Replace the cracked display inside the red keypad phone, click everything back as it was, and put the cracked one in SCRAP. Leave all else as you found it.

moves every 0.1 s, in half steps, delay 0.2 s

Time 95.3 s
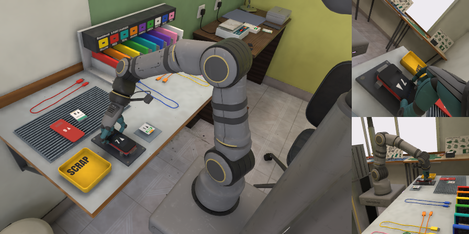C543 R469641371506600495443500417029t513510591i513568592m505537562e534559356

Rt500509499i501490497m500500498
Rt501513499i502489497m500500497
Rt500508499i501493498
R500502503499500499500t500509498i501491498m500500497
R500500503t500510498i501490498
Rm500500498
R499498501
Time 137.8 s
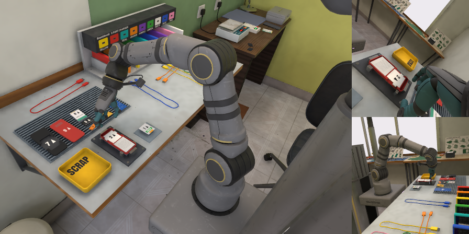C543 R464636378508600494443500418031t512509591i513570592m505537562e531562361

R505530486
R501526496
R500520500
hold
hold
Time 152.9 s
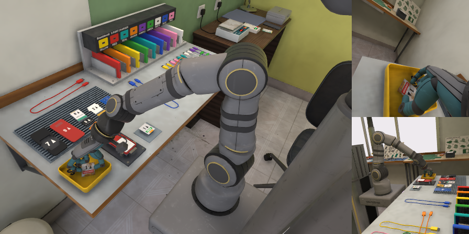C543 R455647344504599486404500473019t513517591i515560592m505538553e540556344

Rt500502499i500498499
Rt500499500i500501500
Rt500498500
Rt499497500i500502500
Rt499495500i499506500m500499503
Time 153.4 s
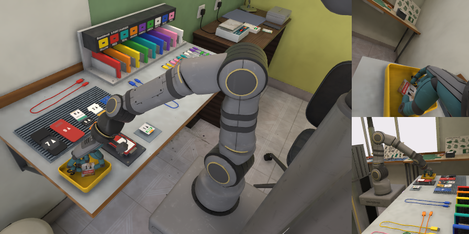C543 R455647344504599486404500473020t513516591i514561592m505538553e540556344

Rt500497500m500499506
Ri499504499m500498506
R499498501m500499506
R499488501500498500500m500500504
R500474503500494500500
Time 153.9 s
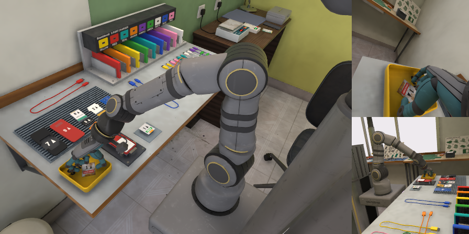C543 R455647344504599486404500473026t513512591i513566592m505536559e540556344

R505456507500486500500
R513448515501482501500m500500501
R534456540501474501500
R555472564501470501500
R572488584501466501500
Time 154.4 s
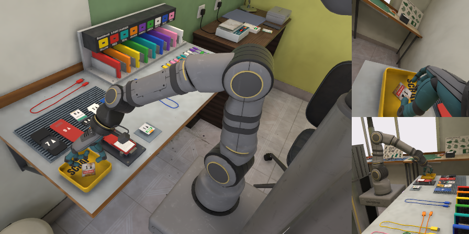C543 R457639346504599487407499463027t513512591i513567591m505537562e543556342

R577496588503466500500
R580500588503466500500
R578500589503466500500
R578500589501464501500
R578500589501464501500
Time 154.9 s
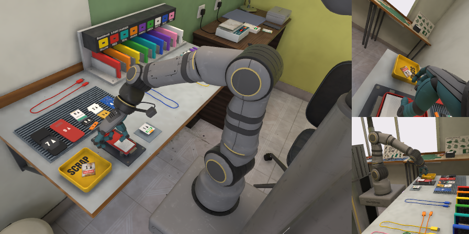C543 R473637364506599490419499441027t513512591i513567591m505537562e545556344

R578502589503464500500
R575504586503466500500
R564510573503472500500
R547516555503476500500
R527522533503484500500
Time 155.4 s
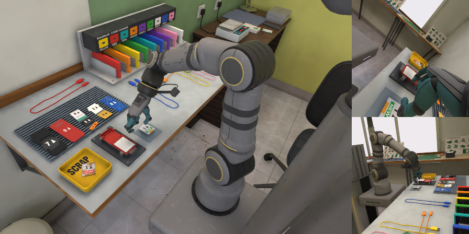C543 R490638383507600494437499422027t513512591i513567591m505537562e542557351

R512524514501488499500
R503518506
hold
hold
hold
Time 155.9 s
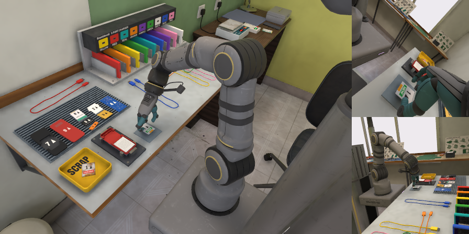C543 R493642387507600495444500417027t513512591i513567591m505537562e540558356

hold
R500500500
R499504499
R497514500499498501500
R496520502
R497518503
R499512501500498500500
hold
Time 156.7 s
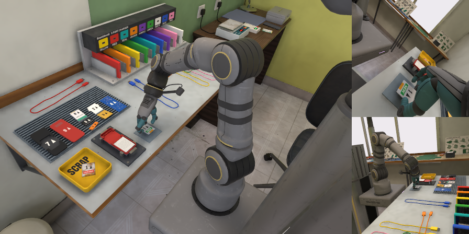C543 R493644387507600495444499417027t513512591i513567591m505537562e539559357

hold
hold
Rt500503499i500497500
Rt500505499i500495500
Rt500505500
Ri501495500
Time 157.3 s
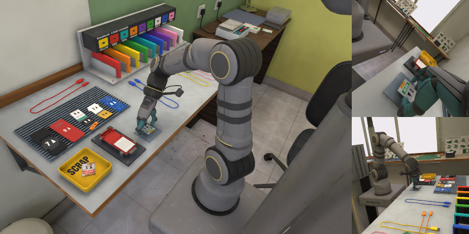C543 R493645387507600495445500416023t513514590i513564591m505537562e539559357

Ri500495500
Ri501495500
Rt501502500i501495500
Rt501503500i501495500
Rt501504499i501495500
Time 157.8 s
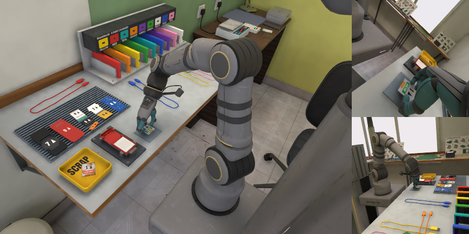C543 R493645387507600495445500417015t514518591i515556591m505537562e539559357

Rt500504499i500495500
Rt500504500i500495500
Rt500503500i500495500
Rt500503500i500495500
Rt501504500i501495500
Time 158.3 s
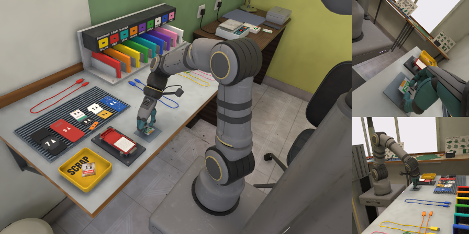C543 R493645387507600495445500417007t514524591i515550592m505536562e539559357

Rt500504500i500495500
Rt500504500i501495500
Rt500504500
Rt500504500
Rt500504500
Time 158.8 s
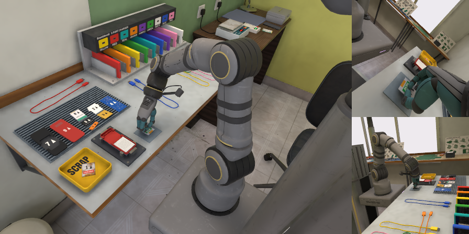C543 R493645387507600495445500417000t515529591i516543592m505536562e539559357

R499496501t500504500
R499492501t500505500
R499484501t500505500
R497476500t500501498i500497498
R481470491499502499500t500502498m500500498
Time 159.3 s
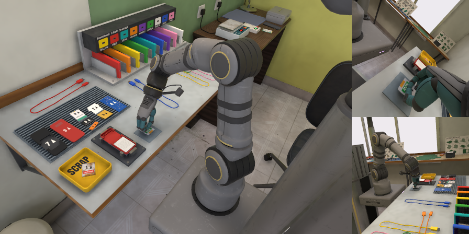C543 R493644387507600495445500416000t514534591i516543592m505537562e539559357

R462472479497502497500t501502498m500500497
R436480466
R419490455497500497500t501502499m500500497
R408498450498502496500
R407500447497502497500
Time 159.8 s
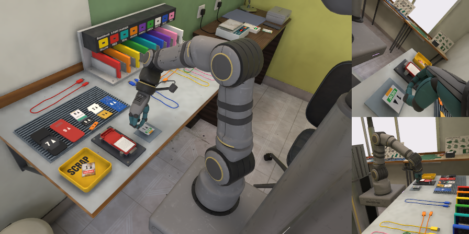C543 R484639382509599494444500417000t515533590i516542592m505537559e538558356

R419502455497502497500m500500499
R439504465
R462508479
R480510489
R493508496500500500500
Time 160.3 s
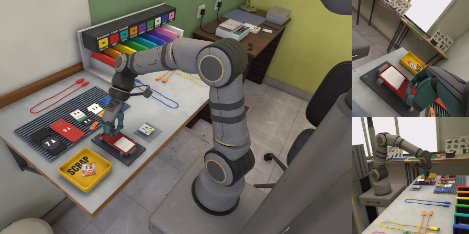C543 R468640372511599492444500417000t515533590i516542592m505537557e532560358

hold
Ri500498499
Rt500501499
hold
R500498503i500499499
R501490501t500496500i500505500m500500501
R506480505t499486501i498517501m500499503
R523478513501500501500t498480500i497523500
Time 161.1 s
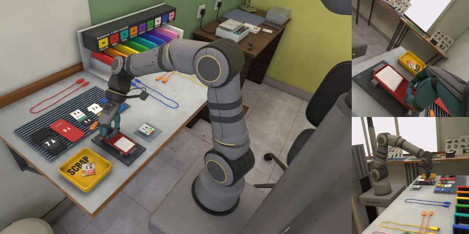C543 R467641372511599492444500417000t514533590i516542591m505537557e531561358

R543484524t499483500i498520500m500499503
R566492537502498504500m500501503
R585496546i499504500
R594498552502498504500
R592502550503498503500i500499500
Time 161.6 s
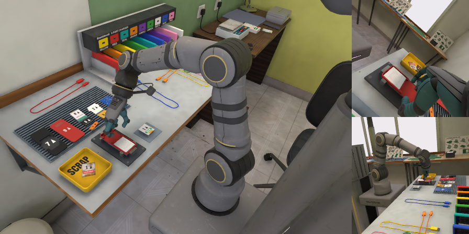C543 R475637376509599493444500417026t513513591i514567592m505536562e536559356

R575510543
R555520532
R530526517
R513526507500500500500
R501518501
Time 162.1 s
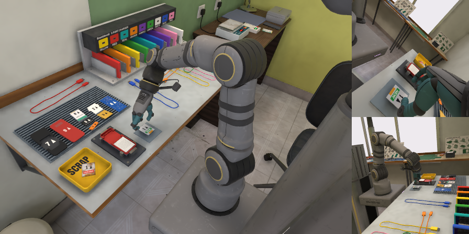C543 R492639385507600495445499417026t513512590i513566592m505537563e540558355

R499508501501500501500
hold
hold
hold
hold
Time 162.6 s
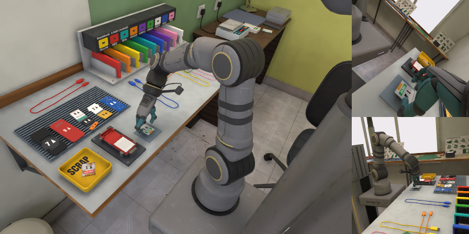C543 R492642386507600495445500417026t513512590i513566592m505537563e540558356

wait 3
R499508501
R499516501
R499520501499498499500
R500516500
hold
R500504500
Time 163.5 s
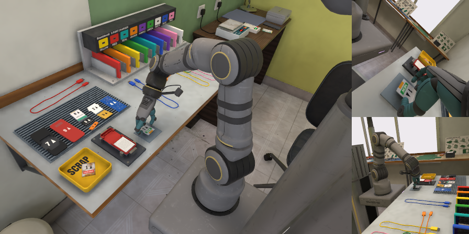C543 R492645386507600495445499416026t513512590i513566592m505537563e539559357

hold
hold
Rt500505500i500495500
hold
Ri500495500
Ri501495500
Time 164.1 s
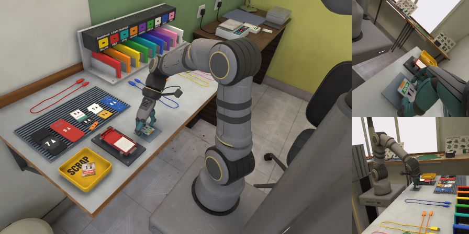C543 R492646386507600495445500416022t513515591i513563592m505537563e539559358

Rt501501500i501495500
Rt500498500i500498499
Rt500501499i500497498m500500498
Rt500502499m500500497
R499498501t501506499i501495499
R499494501t500506499i501494499m500500497
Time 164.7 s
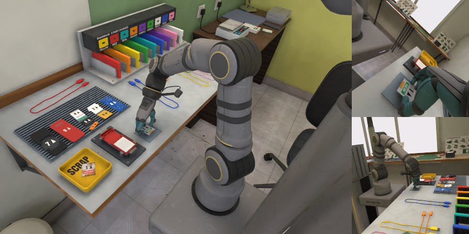C543 R492646386507600495445500416020t513515591i514559591m505537562e539559358

R499488501i501493498m500500497
R500480500t500507498i501491497
R491472495t500508498m500500497
R476468488499502499500
R452472475497502497500
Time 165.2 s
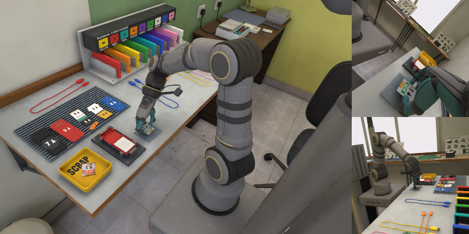C543 R492643386507600495445500416019t514516591i514560592m505537557e540558356

R429484464498502496500t500508497m500500498
R413494455498502496500
R405498450498502496500
R412500454497502497500m500501498
R429502462
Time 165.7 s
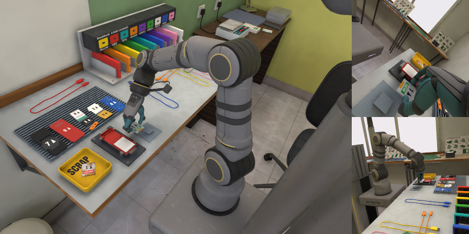C543 R479639379510599494444500417019t514516591i514560592m505537554e536559357

R452506475497502500500
R473508485
R487510493
hold
hold
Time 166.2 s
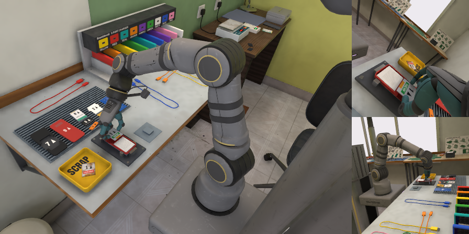C543 R467640372511599492443500418020t514516591i514560592m505538553e531561359

hold
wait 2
R500502503500500497500
R500506503
R499508501
R499508501499500499500
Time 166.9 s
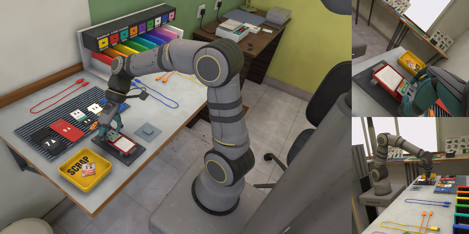C543 R467641372512599492443500418020t514516591i514560592m505538553e531561359

R500506500
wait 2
Rt500506498i501493498
Rt500502499i500498499
Rt500499500i500501500
Rt500498500
Rt500497500i500502500
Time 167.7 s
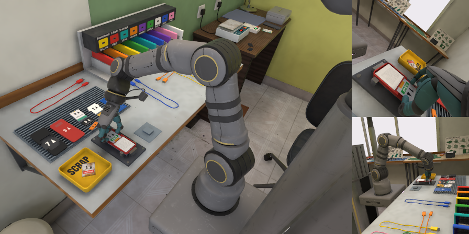C543 R467642372513599491443500418020t514516591i514560592m505538553e530562360

Rt500497500i500503500
Rt500499500i500504500m500500501
Rm500499505
Rt500501499
R501494501503500503500i500500499m500500505
R503488503505500507500m500500505
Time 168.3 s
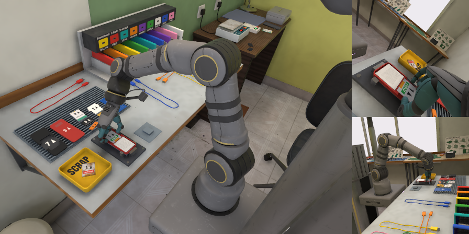C543 R467642372513599491443500418024t514514591i514564592m505537557e530562360

R513488518506500508500
R522494532506500508500m500499503
R522502532503500506500
R513508518m500500501
R503518506
